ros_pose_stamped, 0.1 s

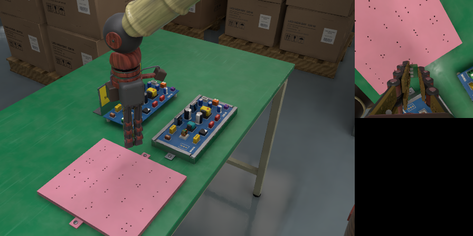R 700 256 100, 1 0 -100, 93 -37 1, 16. Camera 169 679 659, 53 -60 -60, -74 -67 1
pose: {position: {x: 0.6996, y: 0.2563, z: 0.1005}, orientation: {x: 0.827, y: 0.562, z: 0.004, w: 0.001}}
gripper: {position: 0.0155}

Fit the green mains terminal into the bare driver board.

pose: {position: {x: 0.6710, y: 0.2018, z: 0.1007}, orientation: {x: 0.929, y: 0.369, z: -0.002, w: -0.002}}
gripper: {position: 0.0116}
